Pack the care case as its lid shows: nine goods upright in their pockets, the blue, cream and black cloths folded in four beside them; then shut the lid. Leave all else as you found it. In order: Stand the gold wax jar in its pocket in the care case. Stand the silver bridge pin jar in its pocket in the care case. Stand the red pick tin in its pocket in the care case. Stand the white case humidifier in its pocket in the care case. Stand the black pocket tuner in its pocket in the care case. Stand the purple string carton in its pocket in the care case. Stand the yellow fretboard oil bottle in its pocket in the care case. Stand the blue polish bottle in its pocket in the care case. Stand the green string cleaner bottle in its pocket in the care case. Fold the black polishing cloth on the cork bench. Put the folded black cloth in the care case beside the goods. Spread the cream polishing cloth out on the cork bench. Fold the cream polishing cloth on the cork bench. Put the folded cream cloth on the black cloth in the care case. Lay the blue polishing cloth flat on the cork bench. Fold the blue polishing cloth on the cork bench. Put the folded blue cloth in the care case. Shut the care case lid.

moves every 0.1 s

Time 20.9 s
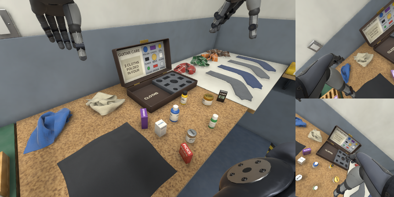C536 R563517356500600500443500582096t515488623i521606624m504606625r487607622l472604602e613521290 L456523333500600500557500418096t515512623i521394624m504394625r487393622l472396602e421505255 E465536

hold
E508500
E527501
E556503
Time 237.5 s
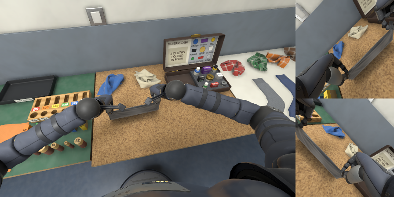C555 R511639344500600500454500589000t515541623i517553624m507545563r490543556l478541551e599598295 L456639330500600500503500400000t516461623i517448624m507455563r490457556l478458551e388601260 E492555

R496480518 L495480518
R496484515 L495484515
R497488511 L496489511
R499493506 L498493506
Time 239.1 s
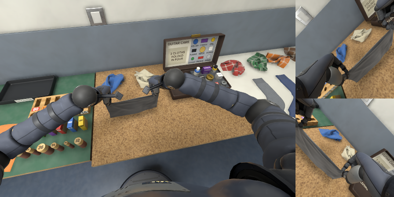C555 R509633350500600500454500589000t515541623i517553624m507545563r490543556l478541551e596595299 L454632336500600500503500400000t516461623i517448624m507455563r490457556l478458551e389599265 E492555

hold
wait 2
R499500504497500499500e497495506 L499500504496500500500
R498500508493500497500 L498501508492500500500
R496501514490500495500 L497501513488500500500
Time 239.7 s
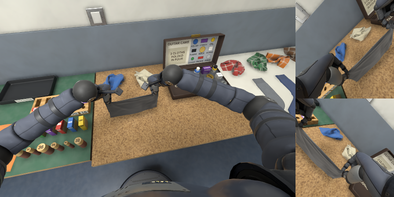C555 R509633352503600493454507589000t515541623i517553624m507545563r490543556l478541551e594593302 L453633338500600492503492400000t516461623i517448624m507455563r490457556l478458551e390598268 E492555

R495502517487500493500 L496501516485500500500
R495501518486500492500 L495500518484500500500
R495500517485500492500 L495501518484500499500
R496500517485500492500 L496501518484500499500
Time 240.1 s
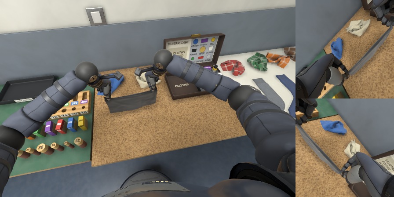C555 R507633358514595472457531584000t515541623i517553624m507545563r490543556l478541551e582590310 L452633344501595469502469405000t516461623i517448624m507455563r490457556l478458551e396595277 E492555

R496501517486500492500 L496501517484500500500
R495502517486500492500 L496501517484500500500
R495502518486500492500 L495501517484500500500
R495501518486500493500 L495501518484500500500
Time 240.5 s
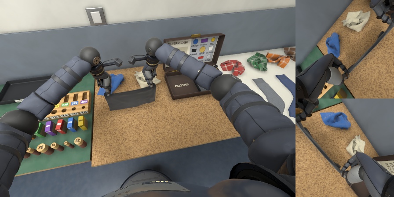C555 R505633365524585453461553575000t515541623i517553624m507545563r490543556l478541551e566584317 L450633351501585447502447415000t516461623i517448624m507455563r490457556l478458551e404591287 E492555

R496501517486500493500 L496502517484500500500
R497502514489500494500 L497502513487500500500
R498501509492500495500 L497501509491500500500
R500501504 L498500504496500500500
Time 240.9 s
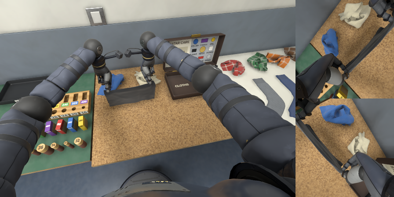C555 R504633369531574440466567566000t515541623i517553625m507545563r490543556l478541551e549577320 L449633355502574433502433426000t516461623i517447624m507455563r490457556l478458551e415585296 E492555

hold
hold
L500500500
hold
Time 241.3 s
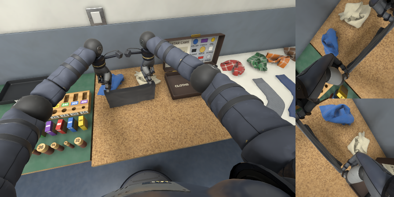C555 R504634370531574441466567566000t515541623i517553625m507545563r490543556l478541551e547576321 L449633355502574433502433426000t516460623i517447624m507455563r490457556l478458551e415585297 E492555

hold
hold
hold
hold
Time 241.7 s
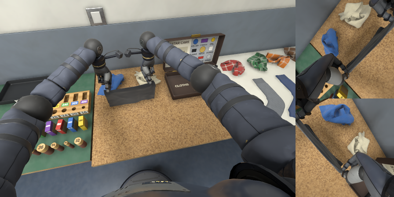C555 R504634370531574441466567566000t515541623i517553625m507545563r490543556l478541551e548576321 L449633355502574433502433426000t516460623i517447624m507455563r490457556l478458551e415585297 E492555

hold
hold
hold
hold
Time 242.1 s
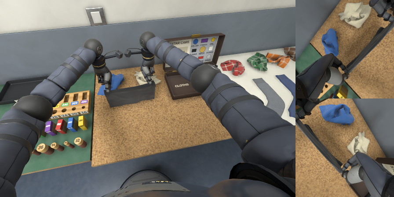C555 R504634369531574441466567566000t515541623i517553625m507545563r490543556l478541551e548576321 L449633355502574433502433426000t516460623i517447624m507455563r490457556l478458551e415585297 E492555

hold
hold
R501501498503500501500 L500502498503500500500
R502503495507500503500 L500504495507500500500
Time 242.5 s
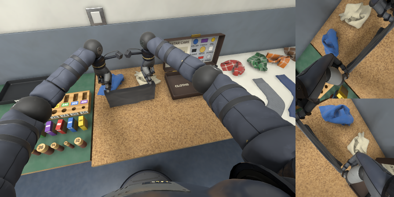C555 R504634369530576443465565568000t515541623i517553625m507545563r490543556l478541551e549577320 L449634355502576435502435424000t516460623i517447624m507455563r490457556l478458551e415585296 E492555

R504506492511500506500 L501505491512500500500
R505507489513500507500 L502507488516500501500e473514477
R505510485515500508500 L503510485517500501500e472515473
R505512484515500508500e544518485 L503512483517500500500e475516471
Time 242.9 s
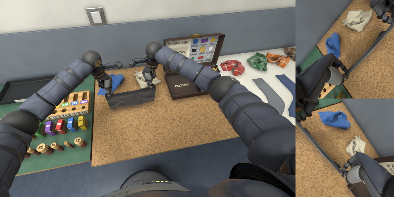C555 R505638365522589460459546579000t515541623i517553625m507545563r490543556l478541551e566585317 L450638351501589454502454411000t516460623i517447624m507455563r490457556l478458551e405591287 E492555

R505513484515500509500 L503513483517500500500e478516471
R505512485515500509500 L503513484517500500500e480514471
R506513484515500508500 L503513484517500500500
R506513483514500507500 L504513483516500500500
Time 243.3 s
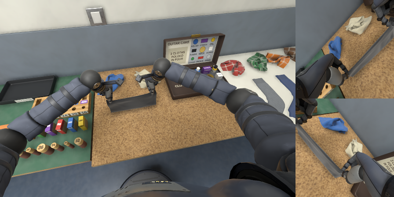C555 R507644359511597480455523586000t515541623i517553625m507545563r490543556l478541551e581592309 L451644345500597478502478403000t516460623i517447624m507455563r490457556l478458551e396597275 E492555

R505514482513500507500 L504515482516500500500
R505515482513500508500 L504517481515500501500
R505517482513500508500 L504517481515500501500
R506517482514500507500 L504516482515500500500
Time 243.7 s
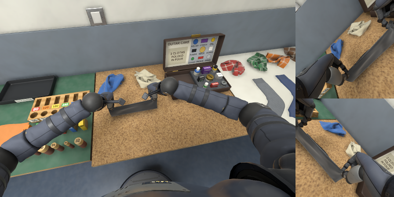C555 R508651353500600499454501589000t515541623i517553625m507545563r490543556l478541551e592599299 L453651338500600500502500400000t516460623i517447624m507455563r490457556l478458551e392603263 E492555

R506516482514500507500 L504516482515500500500
R505515482514500507500 L503515482515500500500
R505515483512500507500 L504515482514500500500
R505515483510500506500 L504515482512500500500
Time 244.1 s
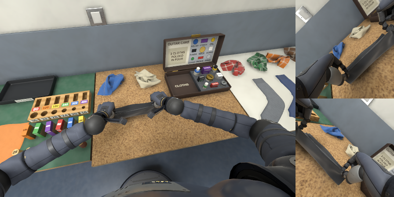C555 R510657346491598518455480587000t515541623i517554625m507545563r490543556l478541551e600605286 L455657332500598520502520402000t516460623i517447624m507455563r490457556l478458551e390608251 E492555

R505514483508500504500 L504515483509500501500e500508479
R506514482507500503500 L504514482508500501500e501506481
R506514482507500504500 L504514482508500500500
R505514482507500504500 L504514482507500500500
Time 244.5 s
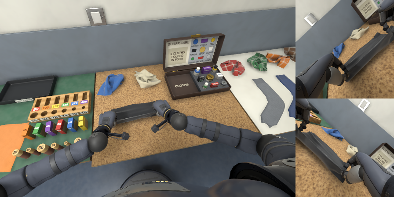C555 R512663339485595528456468584000t514541623i517554625m507545563r490543556l478541551e603610274 L457663324499595532502532405000t516460623i517447624m507455563r490457556l478458551e391611241 E492555

R504511485506500503500e505507480 L503511485506500500500
R503508489504500502500 L503508489505500500500
R502505495 L501505495
R501502499
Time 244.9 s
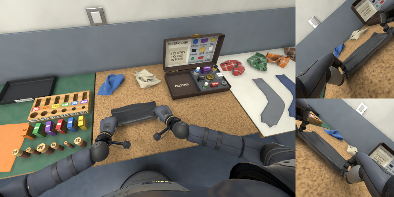C555 R513666335483593533457463582000t514541623i517554625m507545563r490543556l478541551e605612268 L458666321499593537502537407000t516460623i517447624m507455563r490457556l478458551e392613236 E492555

hold
hold
R501500498501500500500 L500500498501500500500
R501502496 L501501496
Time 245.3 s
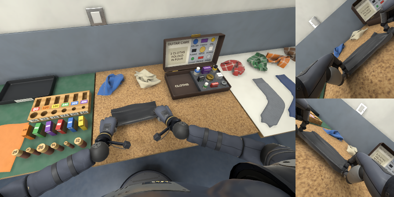C555 R513666334483593534457462582000t514541623i517554625m507545563r490543556l478541551e605612268 L458666320499593538502538407000t516460623i517447624m507455563r490457556l478458551e392613236 E492555

R502503494502500501500 L502503493502500500500
R502503493502500502500 L502504492503500500500
R502502494501500501500t504521491i504478489m500500502r500499502l500499501 L501503494t502477490i503521489m500500502r500501502l500501501
R501500497t502505498i501494497m500499504r500499504l501498505 L500500497t500493498i500505498m500501503r500501503l501501503
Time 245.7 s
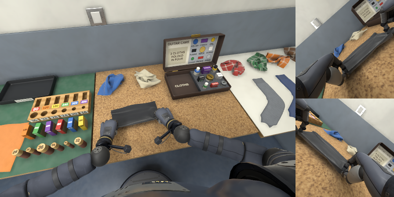C555 R514667332482592535458460581000t514541623i516554625m507545564r490542557l478541551e605613264 L458667318499591540502540409000t516461623i518447624m507455564r490458557l478459551e392614233 E492555

Rt501494501i499505500m499499509r500497507l501497506 L500499499499499500500t499504501i498494501m500501509r500502508l501502507
R500499499t501492502i499507501m499499506r500498507l501499506 L500499499t499506501i498492501m499500507r500501505l500502504
R500498499499500499500t501488502i498510501r500499505l500500504 L500498500499500500500t500510501i498489501l500501502
R500498499t500492501i499507501m500500502r500500502 L500497499t500506500i499494500m500500502r500500502l500500502
